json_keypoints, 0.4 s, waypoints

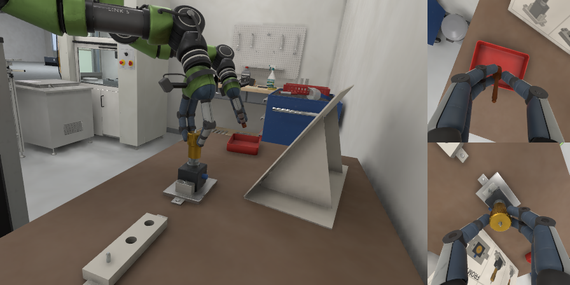R 558 75 132, 0 2 -100, -79 62 1, 27, tips 0 -22 145, 12 22 146, -12 23 147. L 593 461 107, 40 11 -91, 25 -97 0, 6, tips 0 12 145, 12 -10 146, -12 -11 146. Base. Camera 747 -446 296, -26 92 -30, 95 29 8
{"right": {"points": [558.7, 72.8, 251.9, 577.0, 60.2, 131.6, 539.7, 89.3, 132.2], "thumb": [0.0, -21.8, 144.7], "index": [11.5, 22.0, 146.3], "middle": [-11.5, 23.2, 146.7]}, "left": {"points": [544.4, 447.9, 215.9, 596.3, 448.1, 106.9, 589.6, 473.4, 106.9], "thumb": [0.0, 12.4, 144.7], "index": [11.5, -10.2, 146.0], "middle": [-11.5, -11.4, 146.5]}, "base": [0.0, 0.0, 0.000]}

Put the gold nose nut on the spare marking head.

{"right": {"points": [557.9, 72.5, 246.0, 570.4, 64.4, 125.8, 544.7, 84.6, 126.2], "thumb": [0.0, -8.2, 139.9], "index": [11.5, 10.3, 142.5], "middle": [-11.5, 11.4, 142.9]}, "left": {"points": [544.6, 448.6, 216.6, 596.0, 451.3, 107.7, 590.8, 470.6, 107.6], "thumb": [0.0, 7.8, 143.6], "index": [11.5, -5.9, 144.4], "middle": [-11.5, -6.9, 145.0]}, "base": [0.1, 0.2, 0.000]}
